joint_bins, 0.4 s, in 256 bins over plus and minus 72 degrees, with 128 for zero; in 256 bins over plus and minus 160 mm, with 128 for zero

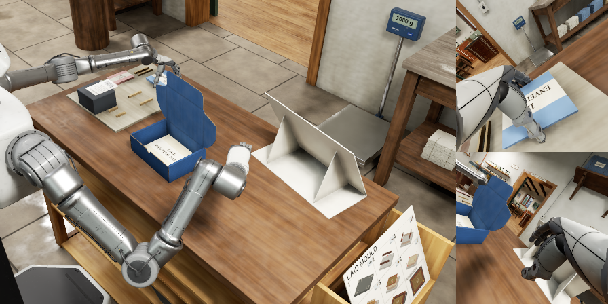R joints 11 47 38 113 86 -80 -22, 562 -511 190, 47 29 -84, 71 44 55, 64, tips 12 11 134, 25 91 136, 6 91 136, -12 91 131. L joints 69 29 -47 46 52 -57 26, 903 230 34, 1 -7 -100, -100 6 -1, 104, tips 8 15 131, 25 -115 134, 6 -115 134, -11 -115 130. Torso joints 677. Base. Camera -332 -1278 1189, 58 52 -63, 70 -72 5

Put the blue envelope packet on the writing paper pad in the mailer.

128 128 128 128 128 128 128 158 128 128 128 128 128 128 128 128 128 128 128 128 128 128 128 128 128 128 128 238 128 112 132 128 130 129 128 128 128 128 128 129 128 128 128 128
